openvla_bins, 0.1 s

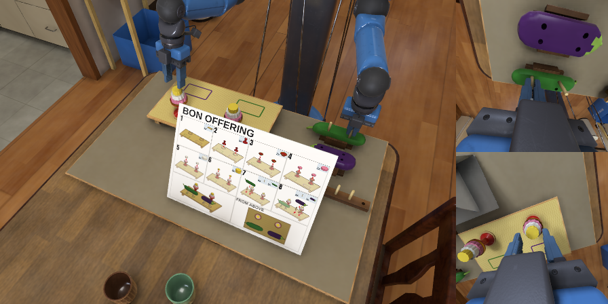R -168 -225 1017, -7 71 70, -81 -45 37, 43. L 387 -69 1007, 10 48 87, -90 -33 29, 7. Base. Camera 1595, -3 -60 -80

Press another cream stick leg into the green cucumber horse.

128 128 128 128 128 128 118 128 128 128 128 128 128 0 128 128 128
